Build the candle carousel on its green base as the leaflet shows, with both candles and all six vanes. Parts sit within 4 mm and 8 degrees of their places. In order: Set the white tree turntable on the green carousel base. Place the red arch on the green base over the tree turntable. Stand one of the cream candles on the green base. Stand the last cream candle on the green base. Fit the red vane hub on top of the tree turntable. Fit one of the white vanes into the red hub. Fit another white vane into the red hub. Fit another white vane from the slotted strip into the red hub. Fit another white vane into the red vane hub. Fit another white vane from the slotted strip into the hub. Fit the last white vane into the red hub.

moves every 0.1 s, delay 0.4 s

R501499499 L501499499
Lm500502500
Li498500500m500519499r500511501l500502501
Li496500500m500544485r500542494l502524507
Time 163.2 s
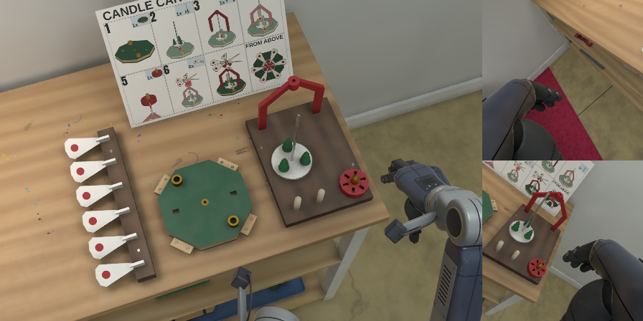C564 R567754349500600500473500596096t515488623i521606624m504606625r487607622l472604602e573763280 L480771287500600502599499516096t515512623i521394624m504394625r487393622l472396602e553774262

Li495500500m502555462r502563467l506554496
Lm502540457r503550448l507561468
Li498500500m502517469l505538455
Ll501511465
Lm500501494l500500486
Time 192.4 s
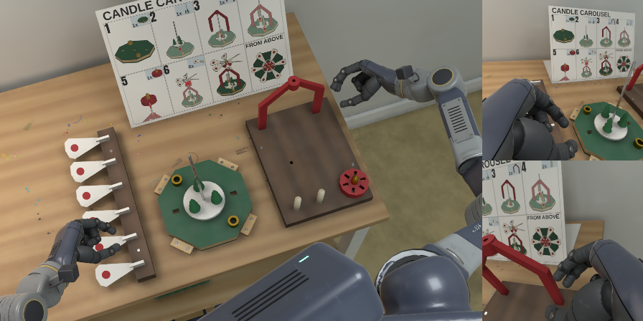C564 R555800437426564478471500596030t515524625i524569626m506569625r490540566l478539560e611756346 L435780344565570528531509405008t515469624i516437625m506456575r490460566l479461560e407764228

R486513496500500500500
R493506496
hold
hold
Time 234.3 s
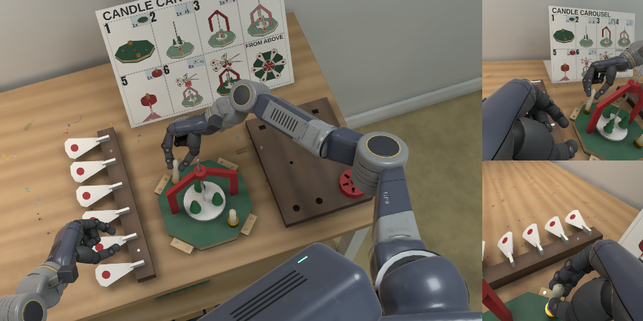C564 R461808398472578444411500545006t515534624i524555626m507555625r489543556l478542551e560754370 L435780344565570528531509405008t515469624i516437625m506456575r490460566l479461560e407765228

R499502495e497494502
R500501497502499500500
hold
hold
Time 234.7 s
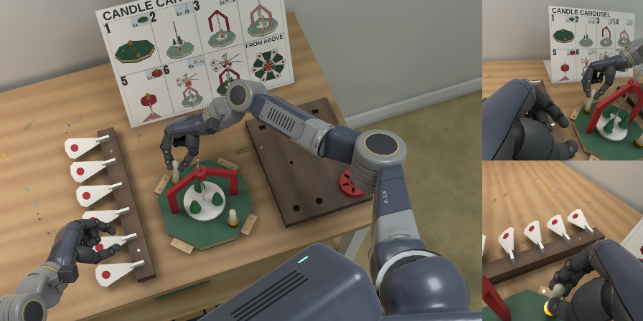C564 R461808397477582448409500541006t515534624i524555626m507555625r489543556l478542551e559753370 L435780344565570528531509405008t515469624i516437625m506456575r490460566l479461560e407765228

R501496498
R501493498
R502492499500504503500
R504493498500508505500
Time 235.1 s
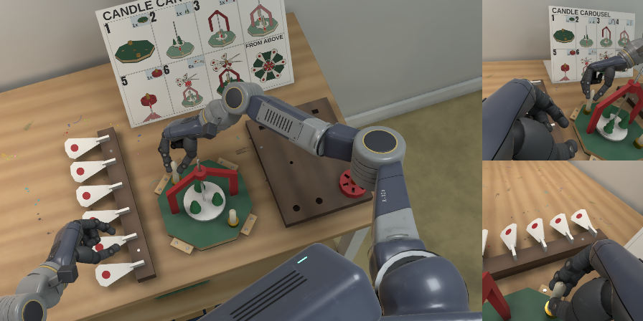C564 R461809396479584451408500539006t515534624i524555626m507556625r489543556l478542551e559751371 L435780344565570528531509405008t515469624i516437625m506456575r490460566l479461560e407765228

R504495498500506504500
hold
hold
hold
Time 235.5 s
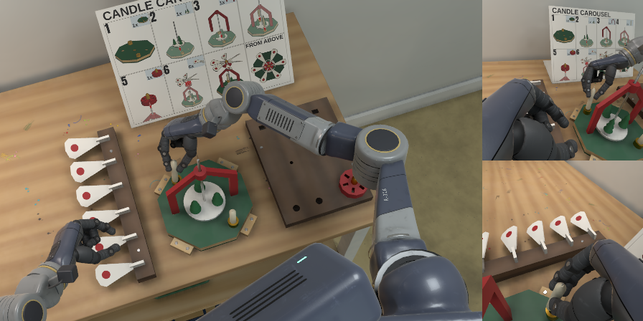C564 R461807396479584451408499539006t515534624i524555626m507556625r489543556l478542551e561751371 L435780344565570528531509405008t515469624i516437625m506456575r490460566l479461560e407765228

R501502499501500500500
R501504499502500499500
R502504498
R501503499501500499500
